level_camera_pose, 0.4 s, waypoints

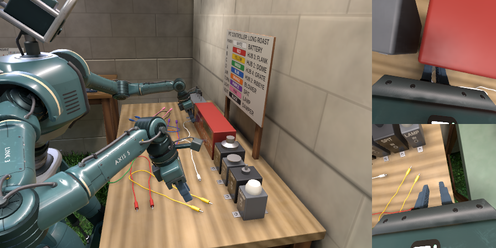R 5 437 546, 40 91 8, 18 0 -98, 26. L 42 529 1284, 34 94 7, 19 0 -98, 11. Base. Camera 579, 0 40 92, 100 -1 0
R501609387540591508518500402026 L510632571534594507519500402011 B500500500

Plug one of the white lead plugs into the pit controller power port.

R501609386540591508518500402026 L510632571535594507519500402021
